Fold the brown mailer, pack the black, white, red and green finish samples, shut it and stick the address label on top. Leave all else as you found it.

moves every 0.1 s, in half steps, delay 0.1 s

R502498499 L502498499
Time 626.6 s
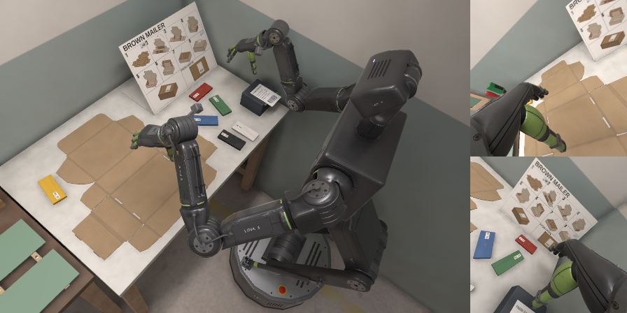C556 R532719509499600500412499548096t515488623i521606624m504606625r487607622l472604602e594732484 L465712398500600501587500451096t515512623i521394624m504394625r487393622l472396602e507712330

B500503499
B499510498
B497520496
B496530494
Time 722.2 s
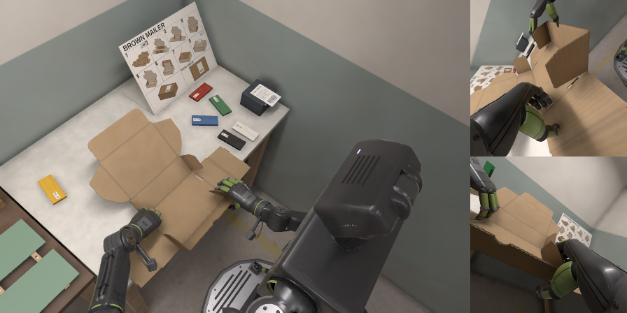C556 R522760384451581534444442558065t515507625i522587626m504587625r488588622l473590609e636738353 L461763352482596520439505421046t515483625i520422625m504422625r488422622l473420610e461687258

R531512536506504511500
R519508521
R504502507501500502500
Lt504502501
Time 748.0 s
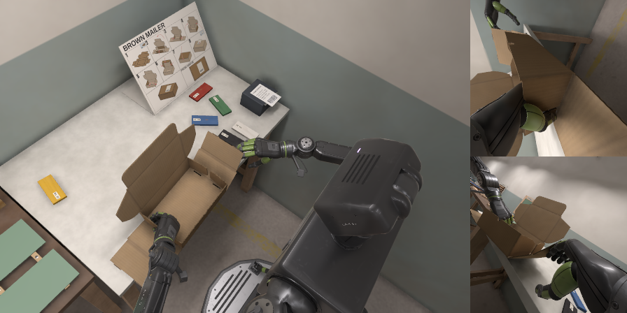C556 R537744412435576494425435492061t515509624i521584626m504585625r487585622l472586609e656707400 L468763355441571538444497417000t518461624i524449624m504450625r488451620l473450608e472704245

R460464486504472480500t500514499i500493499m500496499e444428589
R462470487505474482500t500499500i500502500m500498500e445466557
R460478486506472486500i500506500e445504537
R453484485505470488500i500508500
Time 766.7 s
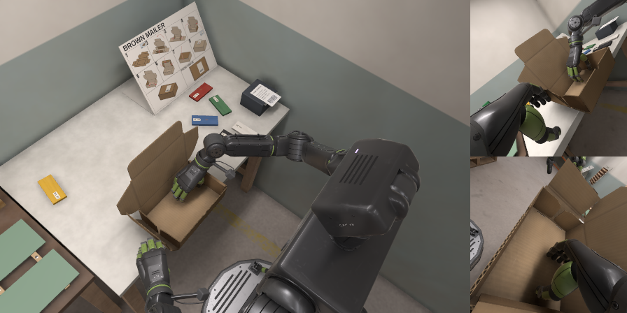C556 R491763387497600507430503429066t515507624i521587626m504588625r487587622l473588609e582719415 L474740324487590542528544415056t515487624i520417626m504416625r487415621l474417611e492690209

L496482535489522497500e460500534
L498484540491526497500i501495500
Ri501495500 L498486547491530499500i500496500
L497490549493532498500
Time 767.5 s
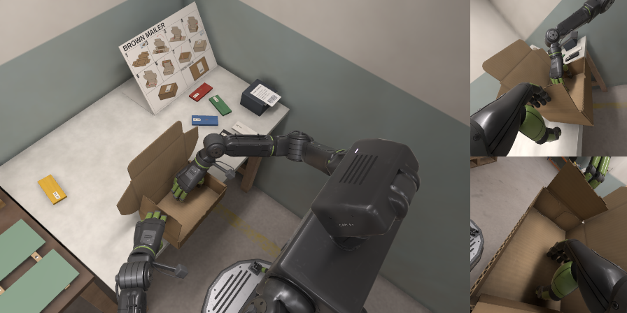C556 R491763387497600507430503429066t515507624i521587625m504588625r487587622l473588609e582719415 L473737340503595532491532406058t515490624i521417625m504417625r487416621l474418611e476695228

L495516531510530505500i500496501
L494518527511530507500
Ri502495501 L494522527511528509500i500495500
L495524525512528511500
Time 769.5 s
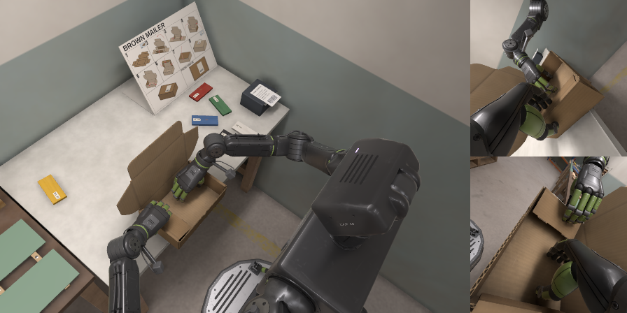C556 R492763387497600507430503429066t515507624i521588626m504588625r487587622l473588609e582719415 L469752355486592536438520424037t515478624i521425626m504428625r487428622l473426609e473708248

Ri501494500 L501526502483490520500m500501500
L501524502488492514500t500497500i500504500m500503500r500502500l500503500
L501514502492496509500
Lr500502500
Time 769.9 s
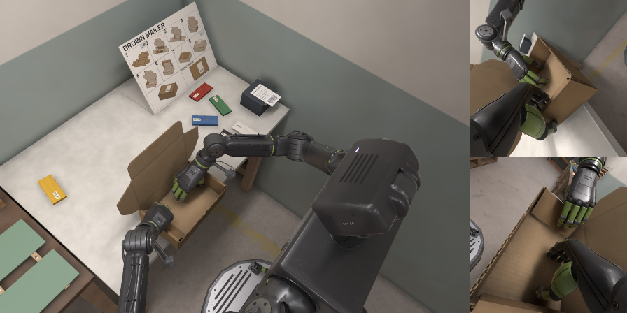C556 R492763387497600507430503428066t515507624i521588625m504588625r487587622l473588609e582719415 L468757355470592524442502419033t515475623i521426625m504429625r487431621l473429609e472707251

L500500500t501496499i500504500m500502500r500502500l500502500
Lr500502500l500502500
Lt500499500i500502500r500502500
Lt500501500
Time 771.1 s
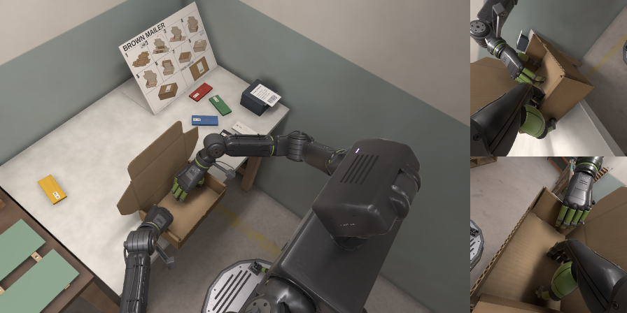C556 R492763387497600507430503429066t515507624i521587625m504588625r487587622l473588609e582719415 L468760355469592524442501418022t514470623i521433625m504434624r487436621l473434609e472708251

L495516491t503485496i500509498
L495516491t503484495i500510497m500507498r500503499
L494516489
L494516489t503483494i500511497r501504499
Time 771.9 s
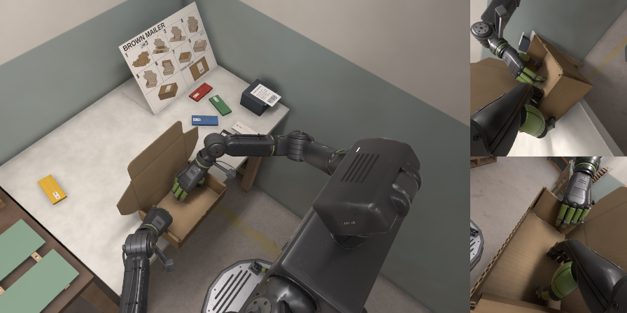C556 R492763387497600507430503429067t515507624i521588626m504588625r487587622l473588609e582719415 L467760354470592526442504419020t514467622i521432625m504433625r488436622l473435609e473708249

L494512489501500497500t504480493i499516496m500511497r500506498
Ri502492500
Ri502491500 Lt505479492i500517495m500513496r500507497
hold
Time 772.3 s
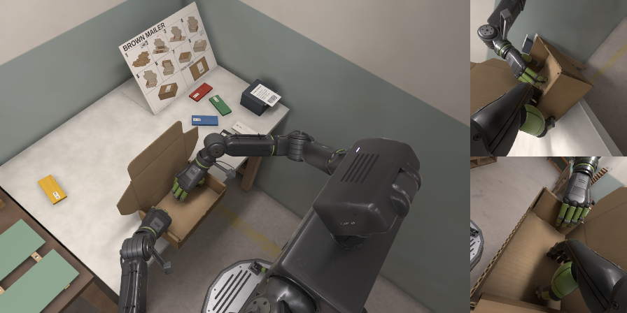C556 R492763387496600507430503429066t515507624i521588626m504588625r487587622l473588609e582719415 L467760354472591529442508419019t514466622i520431625m504433625r487435622l473435609e473708248

L495512491494498502500t504483493i500514496m500509496r501506498
L498516494489498506500t504489496i500511497m500508497r501504499
L499516496485498507500t503494498i500508498m501507498
L498516494t503495499i500506499m501507498
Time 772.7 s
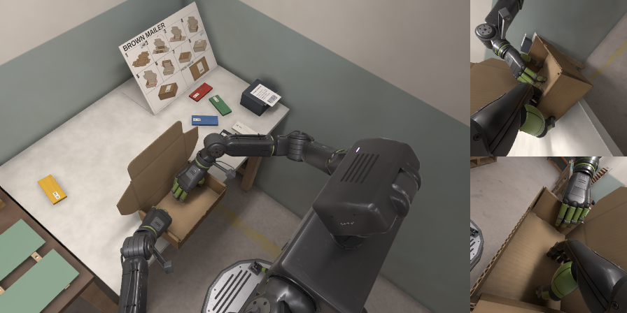C556 R492763387497600507430503429066t515507624i521588625m504588625r487587622l473588609e582719415 L467760354470592527442505419019t514467622i521432625m504433625r488435622l473435609e473708249

Ri501491500 L498516494494498502500t503495499i500507499r500503499
L498516492t503494499
Lt503492498
Lt503486496i500510498m500507498
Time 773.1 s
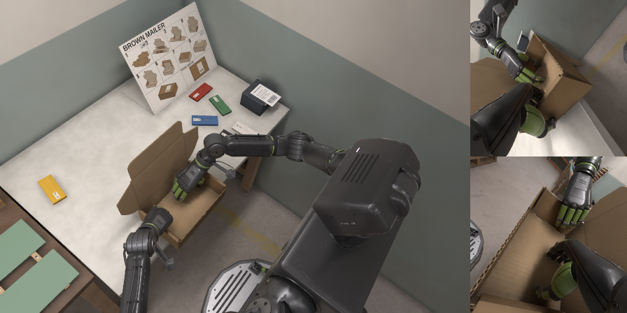C556 R492763387497600507430503429066t515507624i521587625m504588625r487587622l473588609e582719414 L467760355468592524442502419020t515469623i521432625m504434624r487436621l473435609e472708250

Lt504476490i499515495m500510496r500504499
L495516491t504475490i499516495
Lm501511496
L494514489r501504499
L494514487499498498500
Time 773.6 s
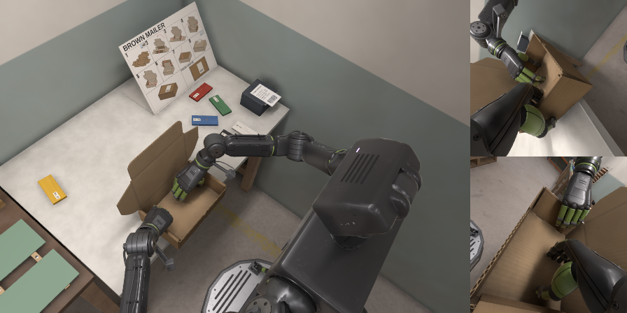C556 R492763387497600507430503429066t515507624i521588625m504588625r487587622l473588609e582719414 L467760354469592524442502419019t515467623i520433625m504434624r487437621l473435609e472708250

L492512488503498495500
L492512488503498495500
Ri502490501 L492510488503498497500
hold
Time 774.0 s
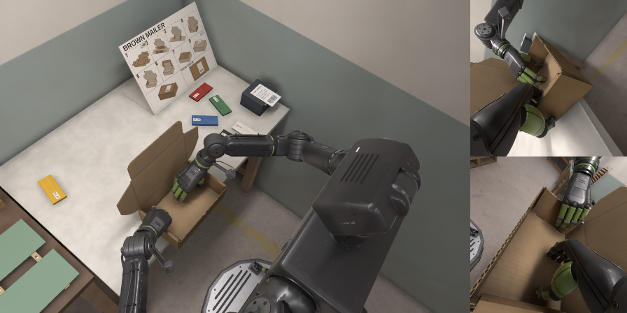C556 R492763387497600507430503429066t515507624i521588625m504588625r487587622l473588609e582719414 L467760354471592528442507419018t515466622i520433625m505434624r488436622l473435609e473708249

Lt504479492r500506498
L495510491497498499500
hold
hold
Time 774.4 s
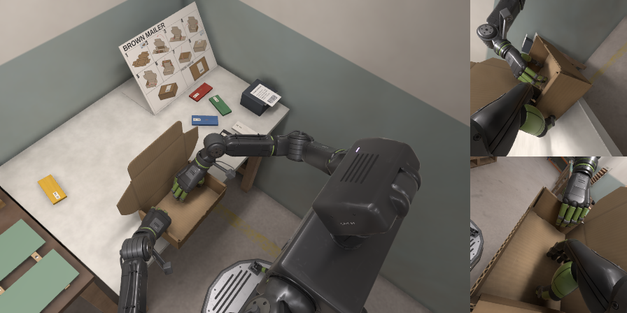C556 R491763387497600507430503429066t515507624i521588626m504588625r487587622l473588609e582719414 L467760354472592529442508419016t515464622i520433625m505434624r487436621l473435609e473708248

Ri501490500
hold
hold
hold
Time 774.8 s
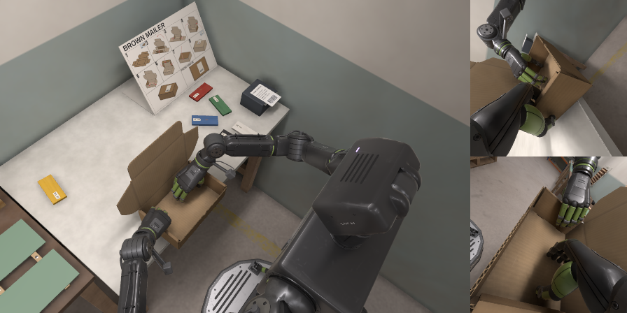C556 R491763387497600507430503429066t515507624i521587625m504588625r487587622l473588609e582719414 L467760354472592529442508419016t515464622i520434625m505434624r487436621l473435609e473708248

hold
hold
hold
hold
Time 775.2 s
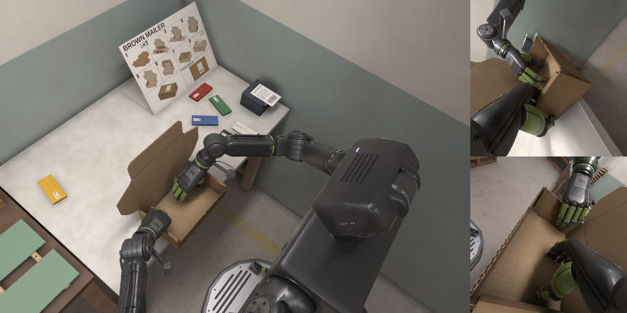C556 R491763387497600507430503429066t515507624i521587625m504588625r487587622l473588609e582719414 L467760354472592529442508419015t515464622i520434625m505435624r487436621l473435609e473708248

hold
hold
Lt503482493i500514496m500511496r501507498
hold
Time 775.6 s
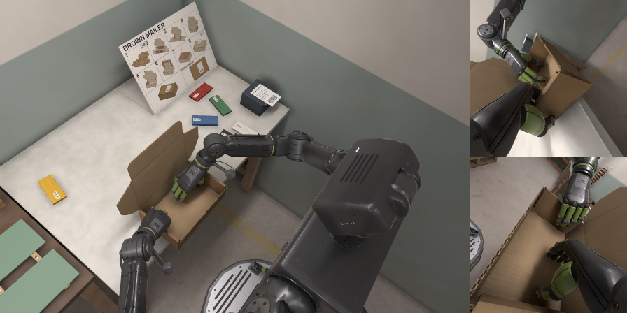C556 R491763387497600507430503429066t515507624i521587625m504588625r487587622l473588609e582719414 L467760354472592529442508419015t515464622i520434625m505435624r487436621l473435609e473708248

hold
L501512496490498503500t503485494i500511497m500508497r500505498
L502514499485498507500t502493497i500507498m500506498r500504499
L501514497489500506500t502497499i500504499m500504499r500502499
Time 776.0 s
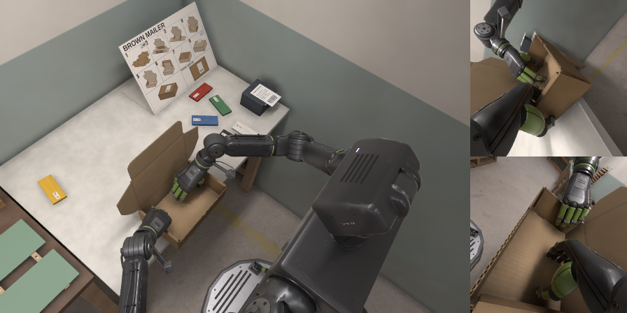C556 R491763387497600507430503429066t515507624i521587625m504588625r487587622l473588609e582719414 L467760354470592526442504419015t515465622i521435624m504436624r487437621l473435609e473708248

Lt502499500i500501500m500503500r500502499
Lt502500500
Lt501500500r500501500
L499510496496498501500t501496499i501503499m500505498
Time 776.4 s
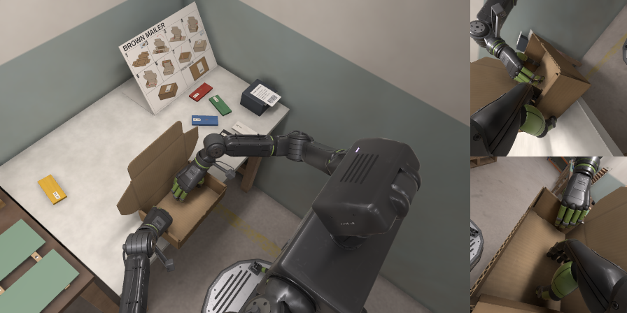C556 R491763387497600507430503429066t515507624i521587625m504588625r487587622l473588609e582719414 L467761354469592524442501419018t516467623i521434625m504436624r487438620l473435609e472708250

Lt501486496i500509498m501507498r501502500
L498508494t502478491i500513496m501509496r501504499
L498506492m501509497
Ri501491501 L498506492499500498500t502477491i499515496m500511496l500503500
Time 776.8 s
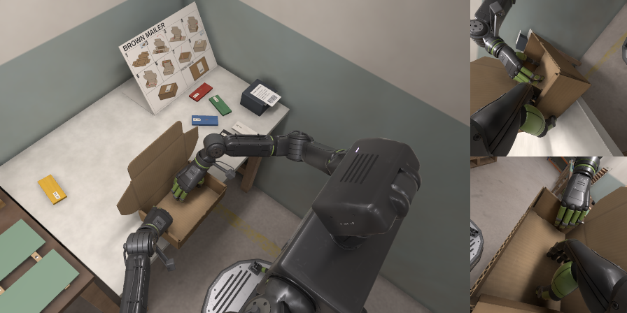C556 R491763387497600507430503429066t515507624i521587625m504588625r487587622l473588609e582719414 L467761354468592523442500419015t516465622i521435624m504436623r488438621l473435609e473708250

L498504492503500495500
L497502490508498493500m500512497r500504499
Ri501492500 L497502490512498490500t502478491i500514495r500504499l500502500
L498500492512500490500i500513496m501512496r500505498l500503500
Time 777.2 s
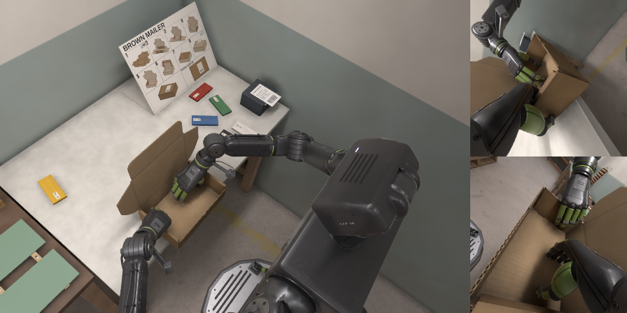C556 R491763387497600507430503428066t515507624i521587626m504588625r487587622l473588609e582719415 L466761353472592528442507419008t515461622i520439624m503439624r487439620l473438609e473708248

L499498496
Lt503481492m501512495r501506498
hold
L499498498502498499500
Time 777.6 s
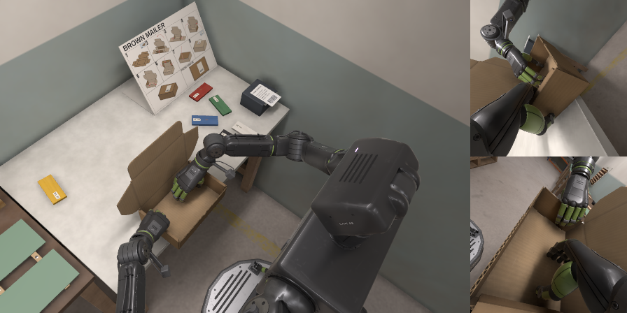C556 R491763387497600507430503428066t515507624i521587625m504588625r487587622l473588609e582719415 L466761353475592531442512419004t515460621i521441624m504441624r487440620l473438609e474708246

Lt503479491i499511496m501512495
hold
L499498498499498503500t503482493i500509497m501510496r500505498l500503499
Ri501493500 L500496500499498517500t502488496i500506498m500509497r500504499
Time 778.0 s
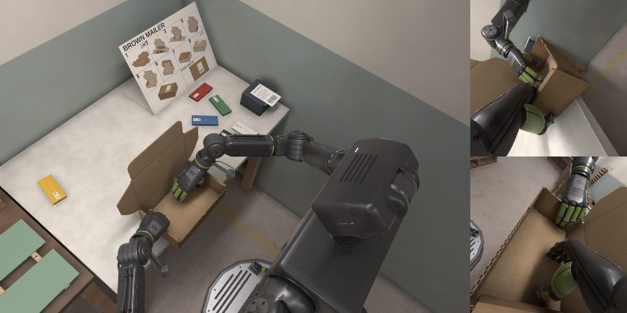C556 R491763387497600507430503428066t515507624i521587625m504588625r487587622l473588609e582719415 L466761353475592532442512419004t515460622i520442624m504441624r488440620l473438609e474708246

L501494502502498531500t501492498i500505499m500508497l500502499
Ri501493501 L501492502507496536500t500494498i500503499l500501500
L499490503512496536500t500495499i500502500
L497490503518498536500t499496499i500501500r500502499
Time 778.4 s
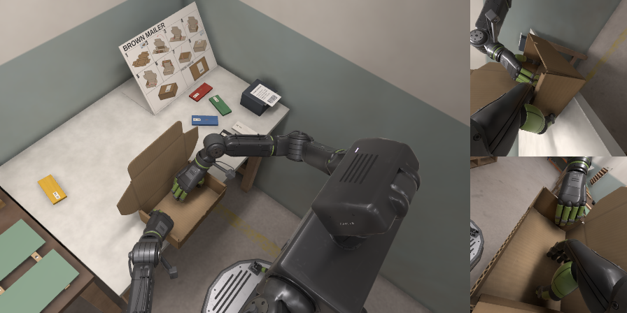C556 R491763387497600507430503429066t515507624i521587625m504588625r487587622l473588609e582719415 L466761353456584533442501419006t516461623i521441625m504441625r487441620l473440609e475709245

L495490504521500533500t498497499m500507497
L494496502515500520500t498496499i500502500m500508497r500501500
Ri502493500 L496504501
L496512501
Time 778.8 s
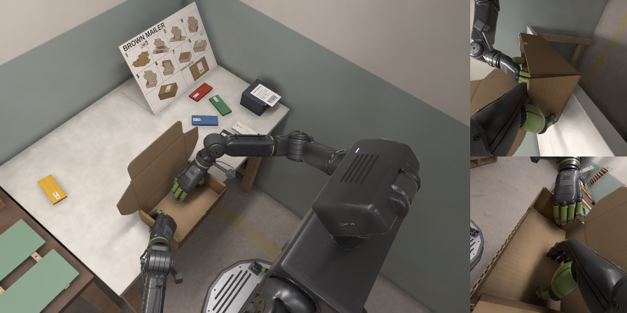C556 R492763387497600507430503429066t515507624i521587626m504588625r487587622l473588609e582719415 L465760354442571541442500418006t516462623i521441625m504442625r487441620l473440609e480713241

L496518499m500507497
Lr500499501
Lt499494498
Lt501493498i500503499m501503500
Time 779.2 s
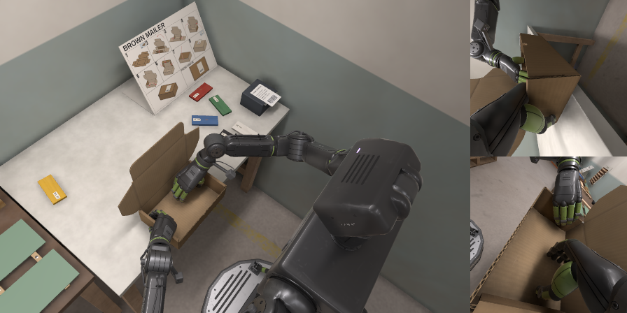C556 R492763387497600508430503429066t515507624i521588625m504588625r487587622l473588609e582719414 L466760354443571541442500418006t515463624i521442625m503443625r487441621l473440609e480713241

Ri502492501
hold
Lt501495498i500502499m500503499
L496518499t500498500i500501500m500501500
L496522499t500501500i500499500m500499500r500499500l500499500
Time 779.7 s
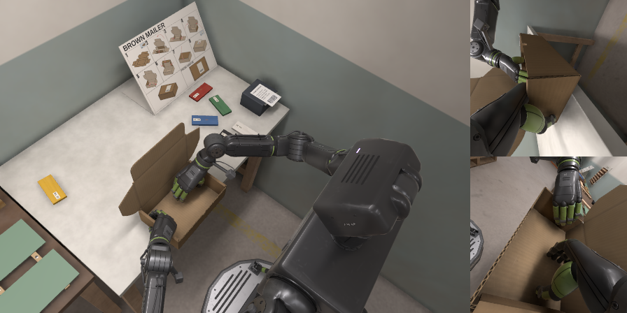C556 R492763387497600508430503429066t515507624i521588626m504588625r487587622l473588609e582719414 L466760354443571541442500418006t515463624i521442625m504442626r487440621l473440609e480713241

L495526497t500503500i500497500m500497500r500496500l500496500
L495528497t500505500i500494500m500495500r500494500l500494500
L495528497t500511500i500490500m500489499r500491500l500491500
Ri502491500 L494528496l500492500
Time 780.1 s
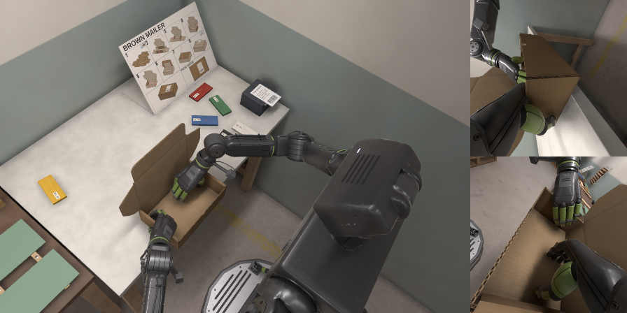C556 R492763387497600508430503429066t515507624i521588626m504588625r487587622l473588609e582719415 L466761354443572541442501418013t515467624i521439625m504439626r487437621l473436609e480714242

L492528496502500508500t500506500m500494500
L492528496
hold
hold
hold
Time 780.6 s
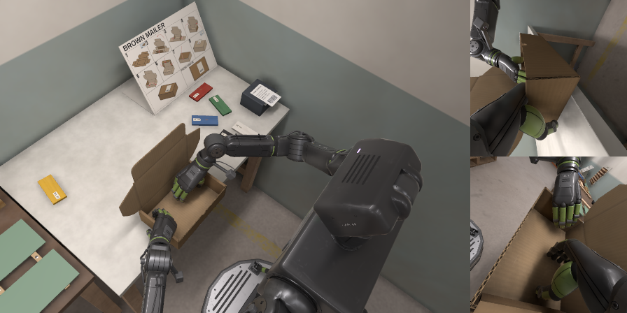C556 R492763387496600508430503429066t515507624i521588625m504588625r487587622l473588609e582719414 L466761354444572540442501418030t514476624i521431625m504430625r487430621l473428609e480714242

L496500493499500504500t501496501i500503501m500505500r500504500l499505500
L499476492495500497500
L503468495493500490500t500495500i500505500m500505500r500504500l500505500
L512474492487502479500t500494500i500507500m500505500r500504500l500505500
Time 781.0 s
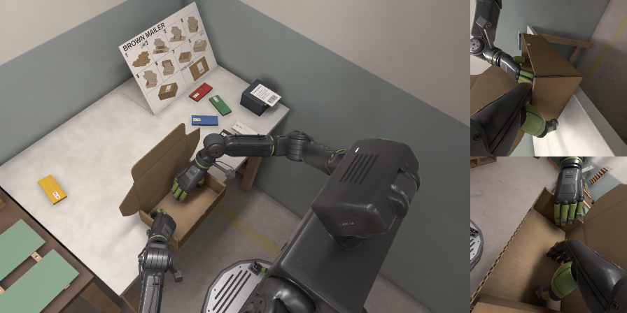C556 R491763387497600507430503429066t515507624i521587625m504588625r487587622l473588609e582719415 L466758353447576537443500418024t515473625i521434626m504435625r487434621l472433609e478712242

L518484490483502474500i500506500m500505500r500504500l500505500
R514518504 L518486490483500472500t500495500i500506500m500505500r500504500l500505500
R512512505 L518488490481500473500t500495500i500501500m500501500r500504500l500505500
R512506505 L514488491481500474500t500495500i499501499m500500499r500504500l500505500
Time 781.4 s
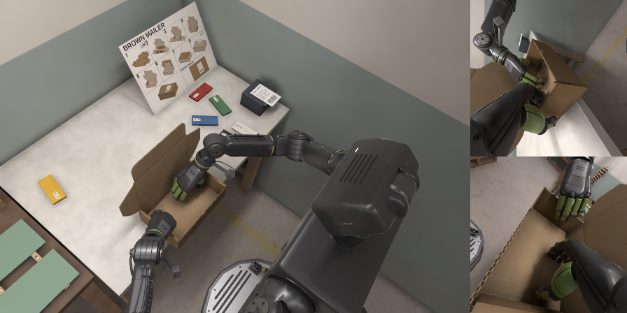C556 R491763387497600507430503429066t515507624i521587625m504588625r487587622l473588609e582719415 L470756350463589526442501418013t515466625i522439626m504439626r487438621l472439609e474706244

R504504507 L504492499489500485500t500495500r500505500l500505500
R494504513 L492496507496500495500t500495499r501500500l501500500
R483506520i500494500 L478498516t500496500r500499500
R474506525i499496500 L465498522500500500500t500493498i500504499m500502500r500502499l501501500
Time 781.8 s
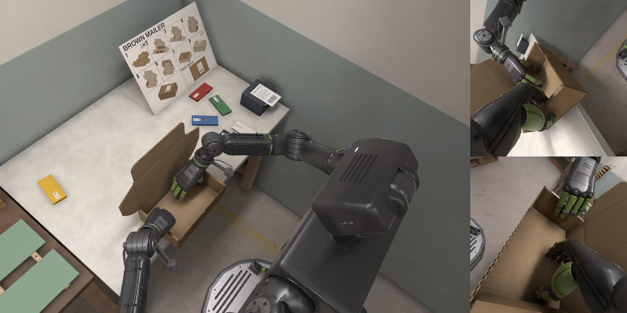C556 R490763389499600508430505428064t515507624i523583626m504588625r487587622l473588609e580718415 L470755351472594520442500419008t515462625i521439625m504439625r488440622l472441610e471705248

R468506531503502497500i499498500 L459498528t501487495i500509498m500504499l500502499
R466506532i499499501 L457498530t502481492i500512496m500506498r501505498l500503499
R468506531i499500501 L463498529500502500500
R473506527504502499500i498501500 L467498523t502480492m500505498
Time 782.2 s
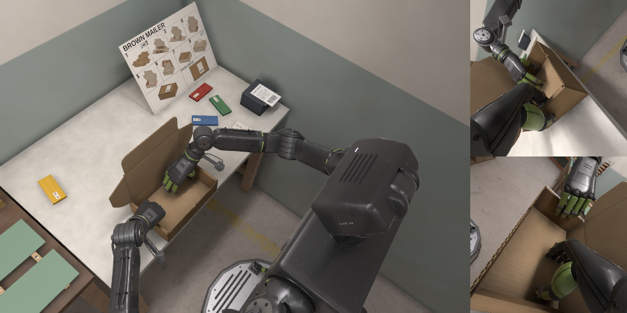C556 R482763394499600509430506429064t515507624i522583626m504588625r487587622l473588609e574716414 L461755357473594520441500419005t515460624i521441625m504440625r488440621l473441609e470705254

R481506521 L478498517r500503499
R490506514i498502500 L487498511
R497506509
Ri499503500
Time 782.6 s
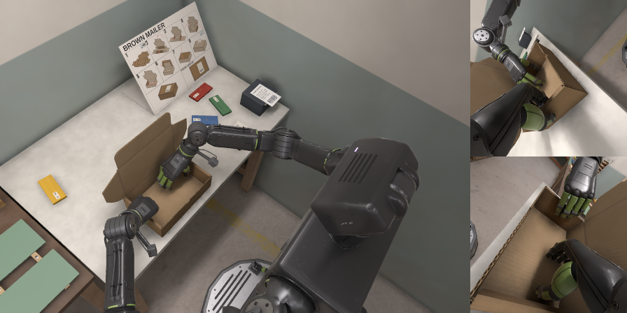C556 R478763398499600509430506429065t515507624i521585626m504588625r487587622l473588609e569714412 L456755360473594520440500420005t515460624i521441625m504440625r487441621l473441609e469705259

hold
Ri500502500
Ri500502500
L503498501
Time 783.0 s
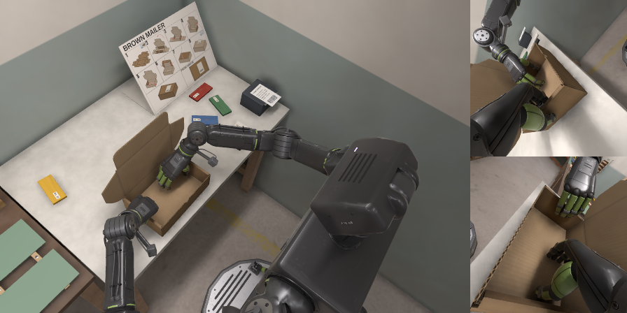C556 R478763398499600509429506430065t515507624i520586625m504588625r487587622l473588609e568714413 L456755360473594520441500420005t516460624i521441625m504441625r487441621l473442609e469705259

Ri501502500
L504498501
hold
Ri501503500
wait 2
R508464499i501504500 Lt501490496i499505498m500502499r500501500l499500500
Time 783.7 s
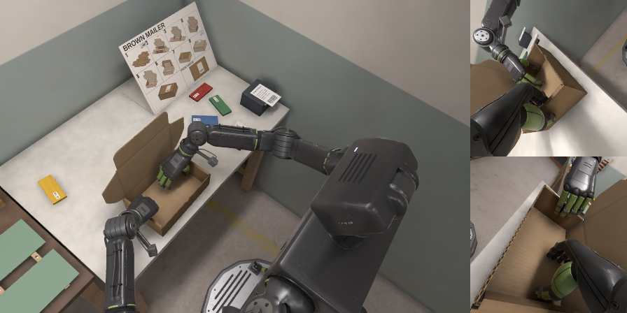C556 R478763398499600509429506430065t515507624i520586625m504588625r487587622l473588609e569714413 L457755360473594520441500420005t516460624i521441625m504441625r487441621l473442609e469705259

R514422498 L503492501t500499500i500500501m500501500r500500501l500499500
R518396505i501500500 L502466499t500502500i500498500m500498500r500498500l500498500
R526398509i500498500 L502436499t500504500i500496500m500496500r500496499l500496500
R528400514 L502422499t500513499i500490499m500491499r500490499l499491500e483466499
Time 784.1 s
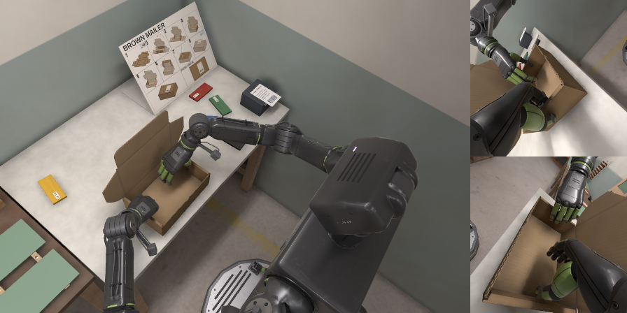C556 R480750399500599510429507430067t515507624i522590625m504588625r487587622l473588609e570710417 L457752360473594520441500420008t516462625i521440626m504440625r487440622l472441609e468704259

R527408512 L502426499t500515499i500490500m500490500r500490500l500490500
R517444507 L502456499t499510500i500495500m500495501r500494501l500491500
R507482502 Lm500499501
Li500501500l500498500
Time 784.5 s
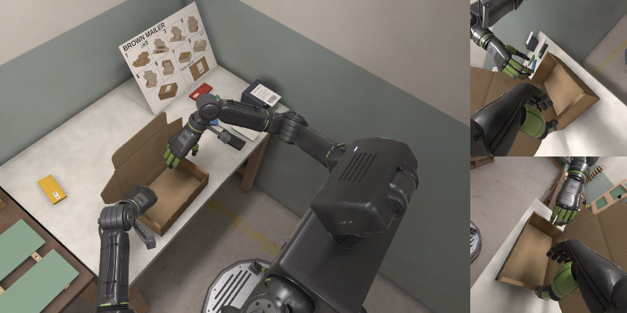C556 R485732401500599510429507430066t515507624i521588625m504588625r487587622l473588609e572704422 L457738360473594520441500420031t515476624i521430625m504430625r487430621l472430609e465698259

R500498500 L502498499t500499500
R506500504t500501500r500497500l500498500 L504498492
R531510532496496501500t500507500i500497500m500498500 L513500460
R557520561494490500500t500503500m500497500 L520502424
